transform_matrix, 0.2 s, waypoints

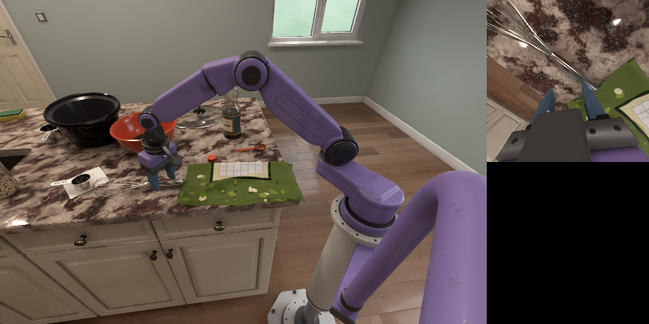R 529 237 59, 8 5 -100, 13 -99 -3, 53. Camera 33 472 524, 48 -62 -62, -79 -61 0
matrix: 0.988 0.129 0.084 0.529 0.126 -0.991 0.045 0.237 0.090 -0.034 -0.995 0.059; gripper: 0.053

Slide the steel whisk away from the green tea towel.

matrix: 0.881 0.461 0.102 0.545 0.455 -0.887 0.082 0.228 0.128 -0.026 -0.991 0.063; gripper: 0.055
